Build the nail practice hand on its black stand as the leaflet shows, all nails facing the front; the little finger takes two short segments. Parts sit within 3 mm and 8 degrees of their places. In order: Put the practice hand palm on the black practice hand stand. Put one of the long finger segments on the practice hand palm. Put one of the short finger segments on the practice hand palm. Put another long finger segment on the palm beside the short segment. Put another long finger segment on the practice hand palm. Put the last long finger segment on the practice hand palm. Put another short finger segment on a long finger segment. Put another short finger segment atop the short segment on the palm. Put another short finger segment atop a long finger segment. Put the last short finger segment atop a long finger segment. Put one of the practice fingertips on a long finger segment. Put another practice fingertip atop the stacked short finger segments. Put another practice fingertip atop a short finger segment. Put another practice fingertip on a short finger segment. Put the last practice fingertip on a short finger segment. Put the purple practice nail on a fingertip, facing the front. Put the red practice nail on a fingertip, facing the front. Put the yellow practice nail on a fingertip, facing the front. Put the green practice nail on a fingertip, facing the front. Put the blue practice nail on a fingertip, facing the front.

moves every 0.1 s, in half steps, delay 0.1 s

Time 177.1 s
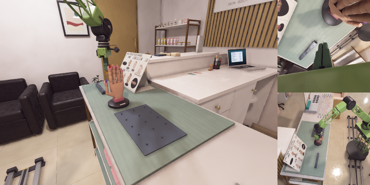C522 R454538441500600500507500400000e408414354

R542434441498436501500
R542438441498444501500
R538444446500452500500
R533456453500464500500
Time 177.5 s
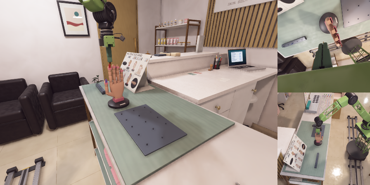C522 R463524429500600500548500412000e410406342

R528470460500476500500
R522490472500488500500
R513502484
hold
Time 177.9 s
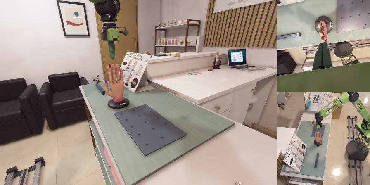C522 R467521423500600501558501419000e411403337

R500502497497500500500
hold
R500500500500500500500
hold
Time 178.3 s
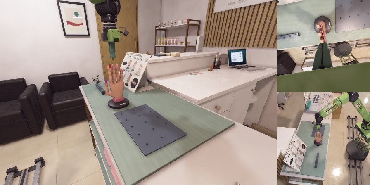C522 R468521422500600499558500419000e412403337

R500504500
R500510500
R500512500
R500510500
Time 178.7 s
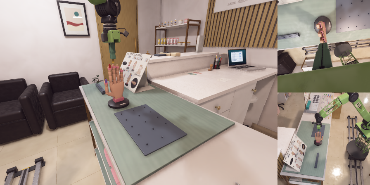C522 R468522422500600500558500419000e412403337

R500510500
R501512502
R501512502
R500510500
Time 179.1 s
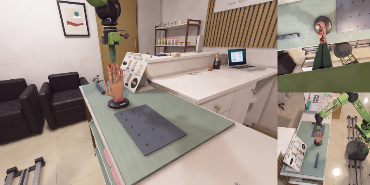C522 R468525422500600500558500419000e413404339

R500510500
R500510500
R500512500
R500510500
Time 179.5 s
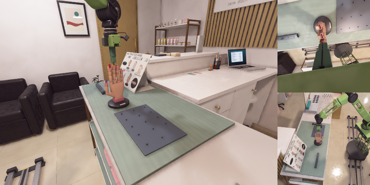C522 R468527422500600500558500419000e413405339

R500506500
hold
hold
hold
R500500500500500500510
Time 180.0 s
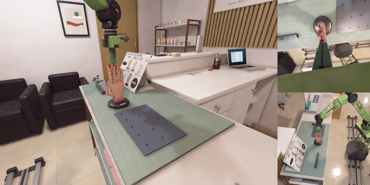C522 R468528422500600500558500419000e413405339

R500500500500500500503
R500498500500500500509
R500486500
R500476500
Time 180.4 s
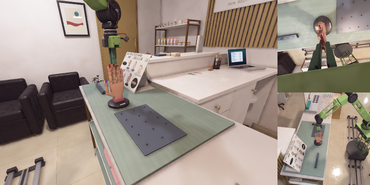C522 R468528422500600500558500419009e413405339

R500482500
R500494500
hold
hold
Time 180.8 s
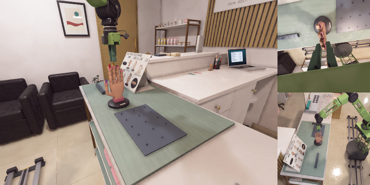C522 R468525422500600500558500419015e413404338

hold
hold
R494482512500504500500
R484468526500508500500
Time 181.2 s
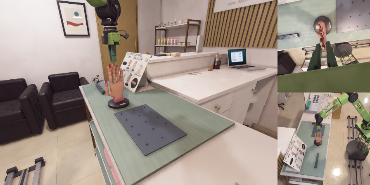C522 R468524422500600500558500418015e413404338

R467484550500516500500
R451512573500528500500
R445536585500536500500
R447544584500540500500
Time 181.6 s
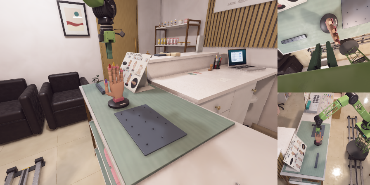C522 R460523435500600500544500410015e409406344

R449548580500544500500
R449552580500548500500
R447550581502552499500
R448550583502554499500
